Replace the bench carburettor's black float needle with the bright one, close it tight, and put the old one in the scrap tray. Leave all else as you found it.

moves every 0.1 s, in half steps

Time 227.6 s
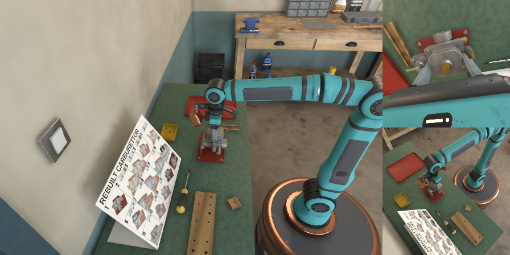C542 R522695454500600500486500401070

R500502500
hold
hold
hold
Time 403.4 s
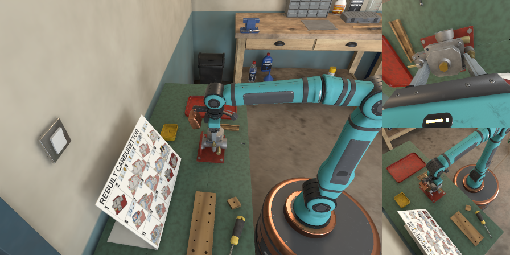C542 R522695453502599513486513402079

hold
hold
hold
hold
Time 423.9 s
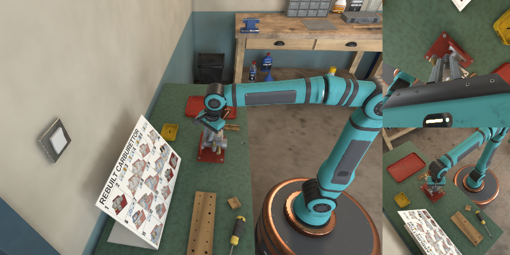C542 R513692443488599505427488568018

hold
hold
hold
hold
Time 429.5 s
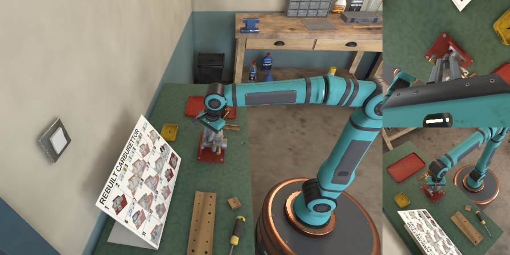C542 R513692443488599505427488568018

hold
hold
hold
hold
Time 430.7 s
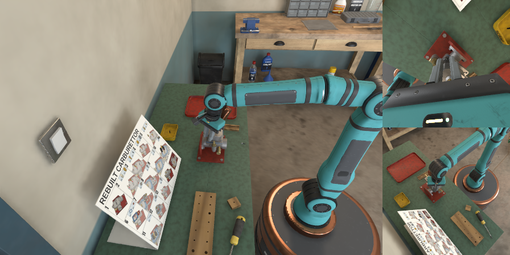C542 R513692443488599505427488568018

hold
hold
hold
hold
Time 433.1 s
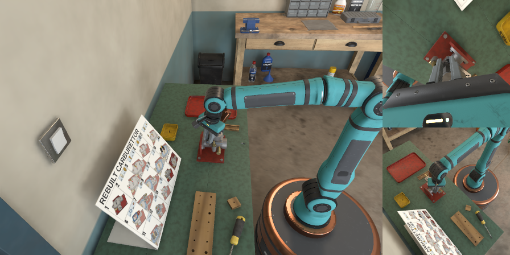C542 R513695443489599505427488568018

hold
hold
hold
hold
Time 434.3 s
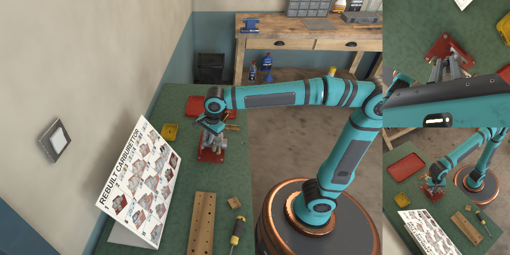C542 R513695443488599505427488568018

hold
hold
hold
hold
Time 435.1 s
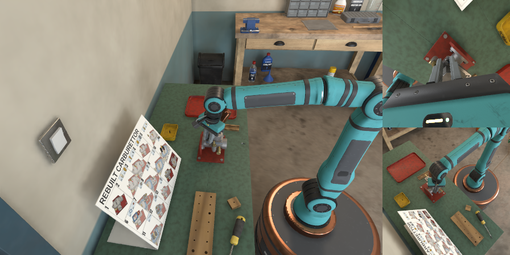C542 R513695443488599505427488568018

hold
hold
hold
hold
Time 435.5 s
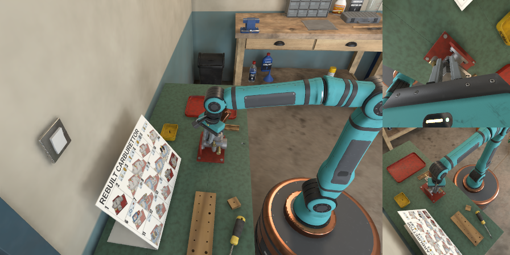C542 R513695443489599505427488568018

hold
hold
hold
hold
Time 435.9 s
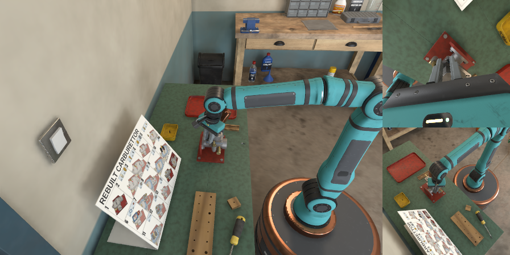C542 R513695443488599505427488568018

hold
hold
hold
hold
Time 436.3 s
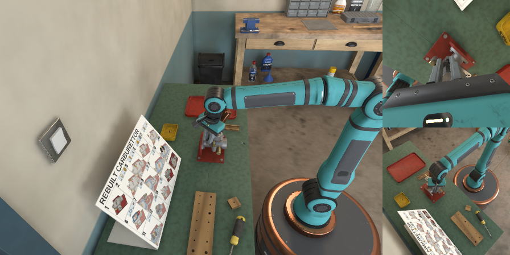C542 R513695443489599505427488568018

hold
hold
hold
hold
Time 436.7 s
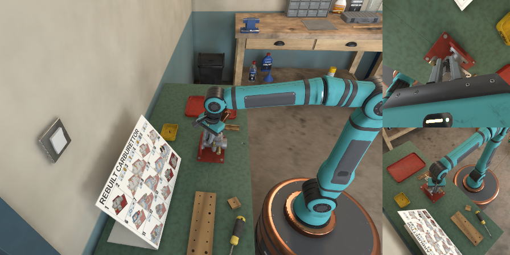C542 R513695443488599505427488568018

hold
hold
hold
hold
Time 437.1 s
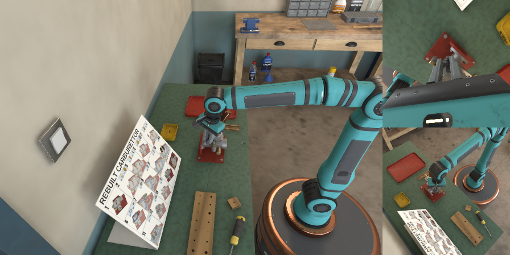C542 R513695443488599505427488568018

hold
hold
hold
hold
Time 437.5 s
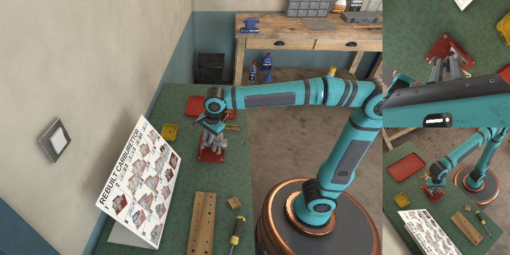C542 R513695443488599505427488568018

hold
hold
hold
hold
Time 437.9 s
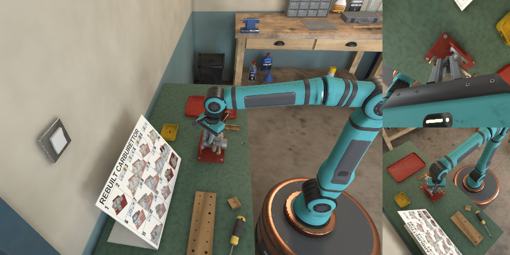C542 R513695443488599505427488568018

hold
hold
hold
hold
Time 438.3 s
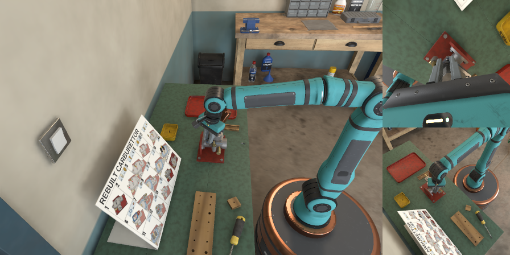C542 R513695443489599505427488568018

hold
hold
hold
hold
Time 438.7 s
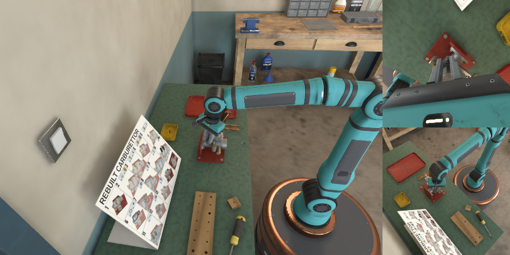C542 R513695443488599505427488568018

hold
hold
hold
hold
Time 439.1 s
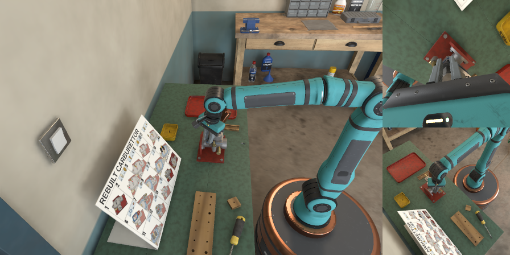C542 R513695443488599505427488568018

hold
hold
hold
hold
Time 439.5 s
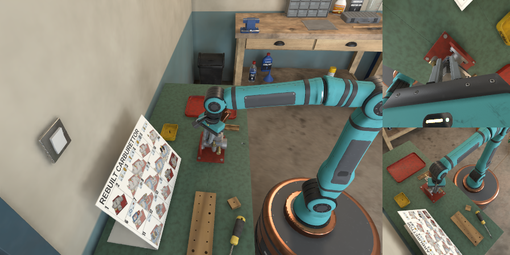C542 R513695443489599505427488568018

hold
hold
hold
hold
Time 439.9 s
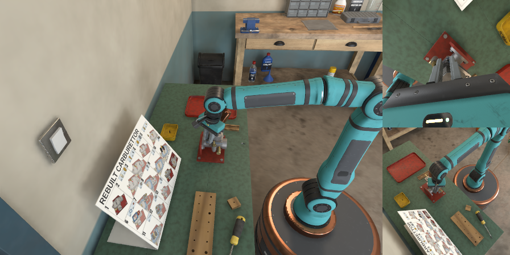C542 R513695443488599505427488568018

hold
hold
hold
hold
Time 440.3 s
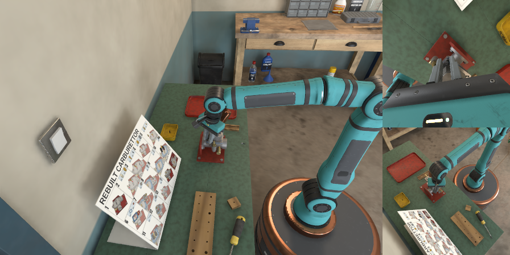C542 R513695443489599505427488568018

hold
hold
hold
hold
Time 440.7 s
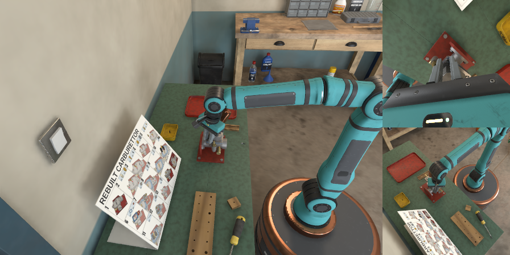C542 R513695443488599505427488568018

hold
hold
hold
hold
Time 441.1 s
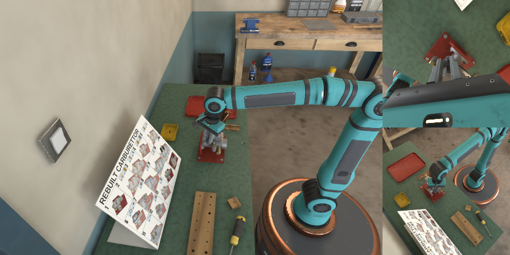C542 R513695443489599505427488568018

hold
hold
hold
hold
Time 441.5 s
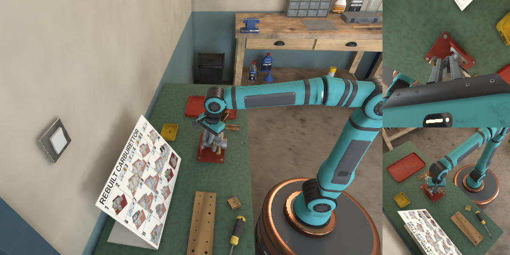C542 R513695443488599505427488568018

hold
R502498500500500500482
hold
hold
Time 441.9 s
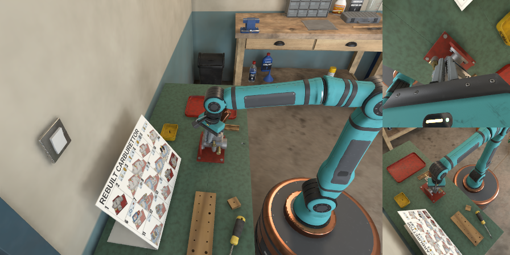C542 R513695443489599505427488568008

hold
hold
hold
hold
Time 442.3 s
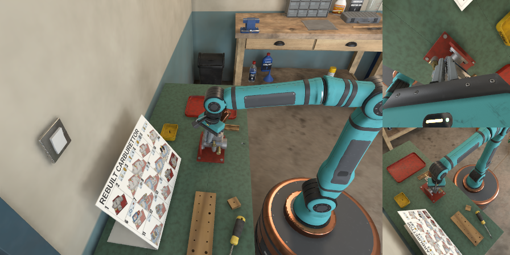C542 R513695443488599505427488567008

hold
hold
hold
hold
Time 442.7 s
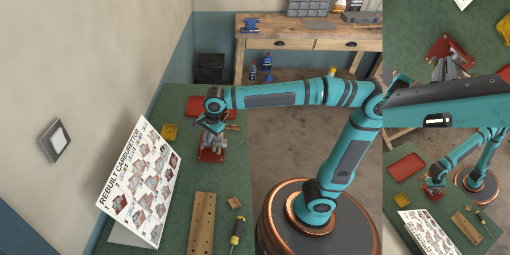C542 R513695443488599505427488567008

hold
hold
hold
hold
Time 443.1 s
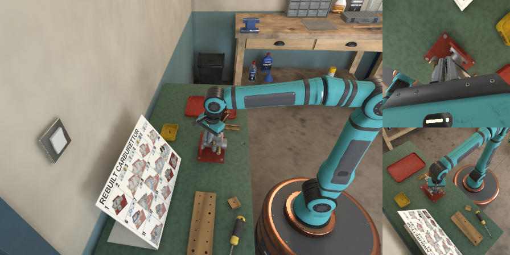C542 R513695443488599505427488567008

hold
hold
hold
hold
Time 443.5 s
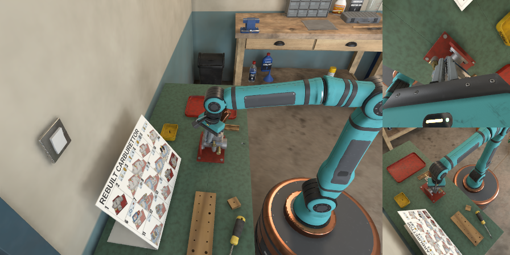C542 R513695443488599505427488567008

hold
hold
hold
R504498500502482500500
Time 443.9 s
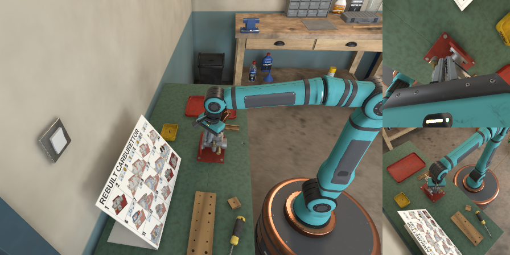C542 R513695443488599505427488567008

R504498500504462498500
R504498498506448497500
R504498498506446497500
R504498498504462500500
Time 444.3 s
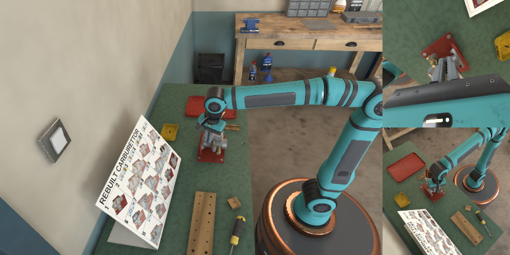C542 R513695443488599505412487546008

R504498500
hold
hold
hold
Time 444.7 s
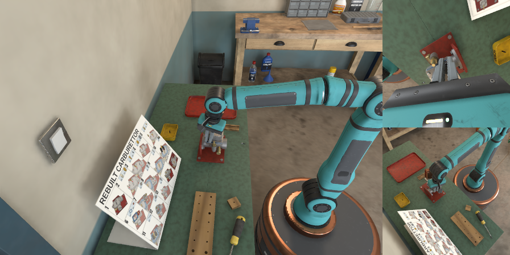C542 R514695443488599505409487538008

hold
hold
hold
hold
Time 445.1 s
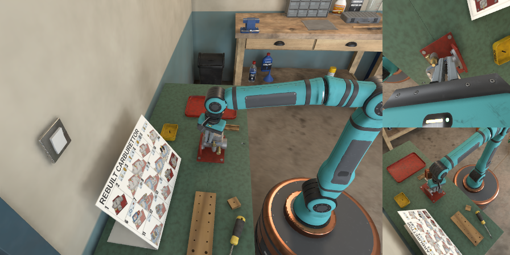C542 R514695443488599505409487539008

hold
hold
hold
hold
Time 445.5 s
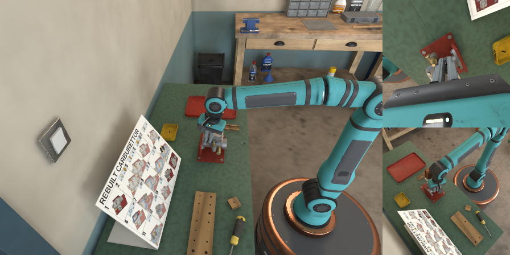C542 R514695443488599505409487539008

hold
hold
hold
hold
